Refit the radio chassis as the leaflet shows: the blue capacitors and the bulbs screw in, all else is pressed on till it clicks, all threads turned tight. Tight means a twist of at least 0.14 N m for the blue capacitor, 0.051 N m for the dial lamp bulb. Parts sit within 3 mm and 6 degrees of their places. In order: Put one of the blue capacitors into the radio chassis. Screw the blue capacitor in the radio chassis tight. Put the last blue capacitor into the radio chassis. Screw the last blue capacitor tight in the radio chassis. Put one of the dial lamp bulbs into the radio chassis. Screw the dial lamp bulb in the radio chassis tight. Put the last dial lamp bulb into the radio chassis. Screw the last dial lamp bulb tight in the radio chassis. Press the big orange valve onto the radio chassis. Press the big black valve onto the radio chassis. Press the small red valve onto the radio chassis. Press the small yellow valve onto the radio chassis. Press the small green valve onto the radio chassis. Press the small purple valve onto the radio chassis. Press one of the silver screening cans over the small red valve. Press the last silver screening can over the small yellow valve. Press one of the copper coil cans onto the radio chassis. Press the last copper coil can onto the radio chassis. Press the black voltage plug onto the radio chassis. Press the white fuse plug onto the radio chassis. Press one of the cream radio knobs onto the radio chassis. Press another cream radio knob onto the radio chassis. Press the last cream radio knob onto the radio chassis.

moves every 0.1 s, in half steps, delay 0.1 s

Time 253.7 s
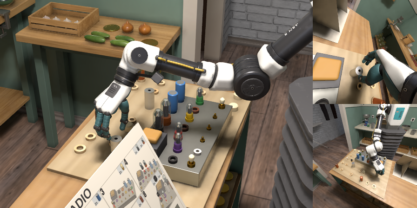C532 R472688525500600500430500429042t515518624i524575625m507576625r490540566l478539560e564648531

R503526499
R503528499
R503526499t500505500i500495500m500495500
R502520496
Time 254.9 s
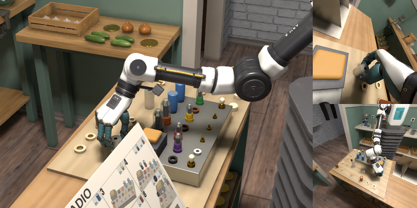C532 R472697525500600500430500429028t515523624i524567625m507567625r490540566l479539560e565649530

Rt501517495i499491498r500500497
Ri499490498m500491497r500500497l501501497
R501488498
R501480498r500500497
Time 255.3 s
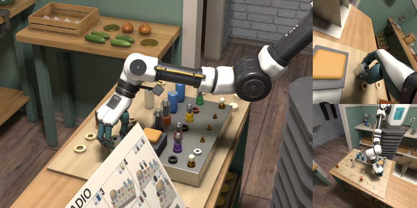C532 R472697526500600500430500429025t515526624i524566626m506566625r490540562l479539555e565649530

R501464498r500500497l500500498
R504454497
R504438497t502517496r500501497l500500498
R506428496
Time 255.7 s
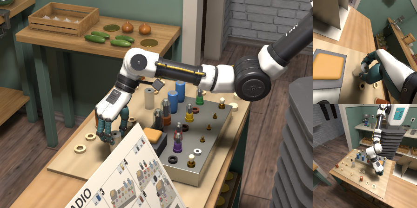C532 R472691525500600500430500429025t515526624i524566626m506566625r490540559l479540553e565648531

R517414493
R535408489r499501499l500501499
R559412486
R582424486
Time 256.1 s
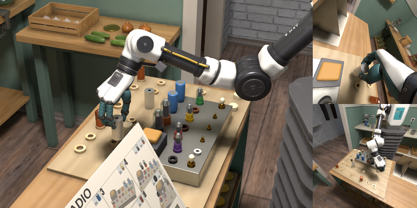C532 R476674524499600500430500429025t515526624i524566626m506566625r490542557l479540552e567650531

R599442490r500502499l500501499
R609460498
R608476508
R604486517
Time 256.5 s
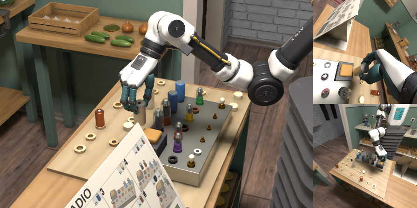C532 R495664523499600500430499429025t515526624i524566626m506566625r490543556l478542551e581656537

R591496524
R577502526
R558508523
R545514518
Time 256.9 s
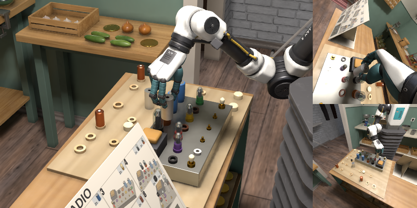C532 R512664529499600500430500429025t515526624i524566626m506566625r490543556l478542551e596656554

R526516511
R513516505
R503510499
hold
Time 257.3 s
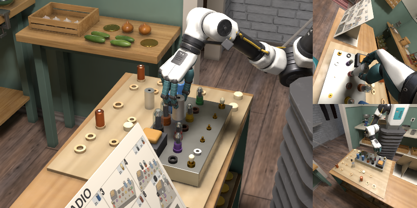C532 R516667531499600500430500429025t515526624i524566626m506566625r490543556l478542551e601655559

hold
hold
R500502500494500499500t502520494i498489496m500491497
R501508503488500501500t503527491i498486495m500488495
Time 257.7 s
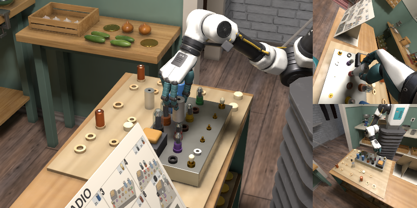C532 R516668531500600499430499428025t515526624i524566626m506566625r490543556l478542551e602654560

R503516504t503528490
R502524501t503529490i498485495m499487495
R499530497
R500532496
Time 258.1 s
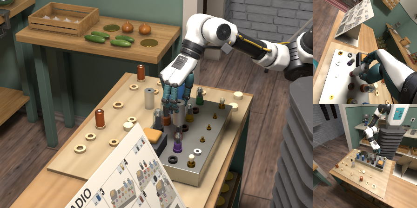C532 R517672532499600495430496429024t515526624i524565625m506565625r490543556l478542551e605653562

R500534496m500487495
R501532498500500500500
R499528497
R501524498
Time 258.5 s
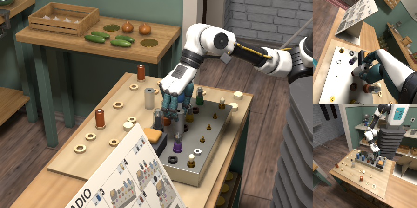C532 R517679532500600494430496429024t515526624i524565625m506565625r490543556l478542550e607655559

R501520498
R501516498
R499512497
R499512497
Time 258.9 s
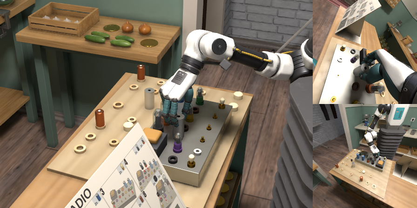C532 R517682532500600494430496429024t515526624i524565625m506565625r490543556l478542550e608656558

R499512497
R501512498
R501512498
R501516498
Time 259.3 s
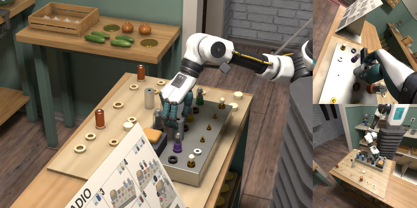C532 R517685531499600494430495429024t515526624i524565625m506565625r490543556l478542551e609657556

R500522500
R500524500
R500524500
hold
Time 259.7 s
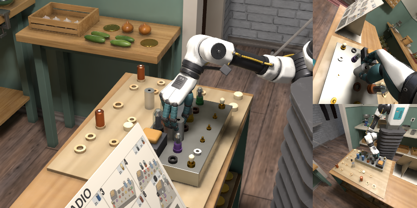C532 R517686531498600494430495429024t515526624i525565625m506565624r490543556l478542551e609657556

hold
hold
R500510500
R500504500
R500498500
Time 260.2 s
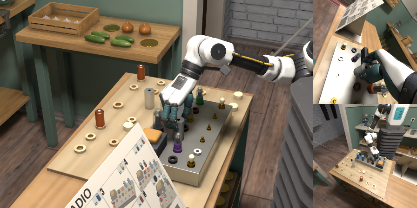C532 R517686531499600494430495429024t515526624i525565625m506565624r490543556l478542551e609657556

R501494498
R499492497
R499490497
hold
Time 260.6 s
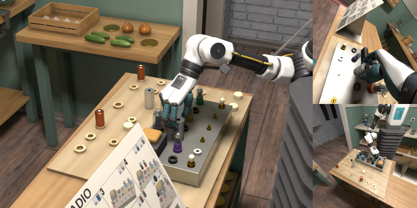C532 R517685531500600494430496429024t515526624i525565625m506565625r490543556l478542550e609657556

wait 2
R499494497t502522493i498489497m500490496
Rt500508498i499496499m500496499
Rt500499500i500501500m500501500
Rt500497500i500503500m500503500
Rt500496500i500505500m500505500
Rt500494500i499508500m500508500r500498504l500499503
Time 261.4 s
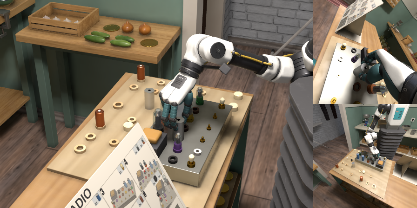C532 R517685531499600494430496429029t515523624i525568625m506567625r490543556l478542551e609657556

Rt500496500i499505500m500506500r500499503
Rt500498500r500498507l501498506
R501498498r500499504l501499503
R501490498t500501500r500500504
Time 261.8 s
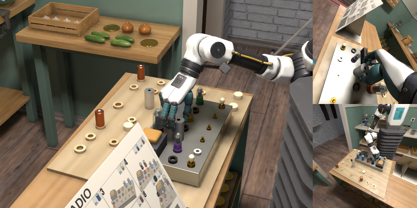C532 R517685531499600494430496429040t515519624i524574625m506574625r490542560l478540554e609657556

R500480500r500500502l500500502
R499464502500502500500r500500502
R498450508500504500500t500499500i500502500m500501500r500500502
R492440525500512500500r500500502l500500502
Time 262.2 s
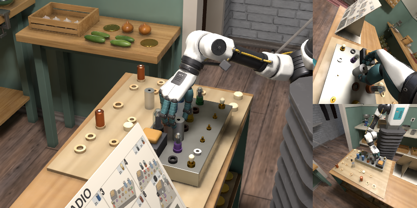C532 R517680532499600494429496429039t515520624i524574625m506574625r490541564l478539558e608655560

R482442547500520500500r500499501
R472458576503532499500r500499501
R465478594503538499500l501500501
R460498608503544499500
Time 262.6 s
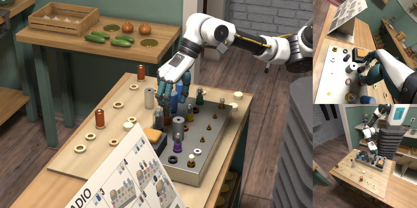C532 R514671540499600495422496438041t515519624i524576625m506575625r490540566l478539559e607648571

R460510608503544499500
R460520608503546499500
R462526604504544500500
R462530604505544498500
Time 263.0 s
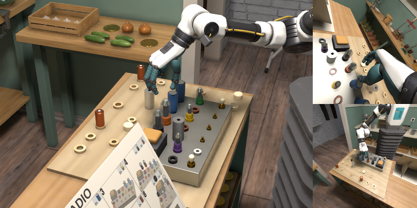C532 R506673562499600496407498464041t515519624i524576625m506575625r490540566l479539560e606639581

R463532602504542497500
R466534593503540499500
R469534581503536499500
R477534562503528499500
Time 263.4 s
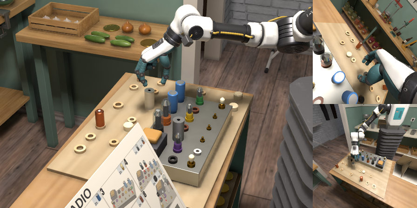C532 R498680584500600498400500495042t515519624i524576625m506575625r490540566l479539560e601640579

R483532545503520499500
R491528527503512499500
R495520511
R499510502502502501500
